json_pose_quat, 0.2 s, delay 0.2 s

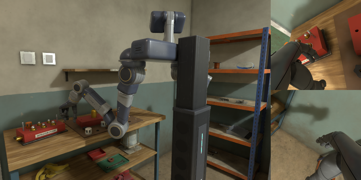R 231 -663 114, 0 0 -100, 100 0 0, 96, tips 15 -12 123, 21 106 124, 4 106 125, -13 107 122, -28 104 102. L 448 379 100, 0 1 -100, -94 -35 0, 52, tips 15 -14 124, 24 -81 125, 7 -80 126, -10 -41 66, -21 -40 59. Base. Camera -487 698 398, 74 -66 -13, -67 -74 0
{"right": {"position": [0.231, -0.663, 0.114], "rotation": [0.001, -0.707, -0.707, 0.001], "gripper": 0.096, "thumb": [0.015, -0.012, 0.123], "index": [0.021, 0.106, 0.124], "middle": [0.004, 0.106, 0.125], "ring": [-0.013, 0.107, 0.122], "little": [-0.028, 0.104, 0.102]}, "left": {"position": [0.448, 0.379, 0.100], "rotation": [0.003, -0.822, 0.570, 0.001], "gripper": 0.052, "thumb": [0.015, -0.014, 0.124], "index": [0.024, -0.081, 0.125], "middle": [0.007, -0.080, 0.126], "ring": [-0.010, -0.041, 0.066], "little": [-0.021, -0.040, 0.059]}, "base": [0.000, 0.000, 0.000]}

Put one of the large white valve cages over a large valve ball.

{"left": {"position": [0.394, 0.310, 0.079], "rotation": [0.000, -0.794, 0.608, 0.002], "thumb": [0.015, -0.013, 0.124], "index": [0.024, -0.081, 0.126], "middle": [0.007, -0.080, 0.125], "ring": [-0.010, -0.041, 0.065], "little": [-0.021, -0.039, 0.060]}}
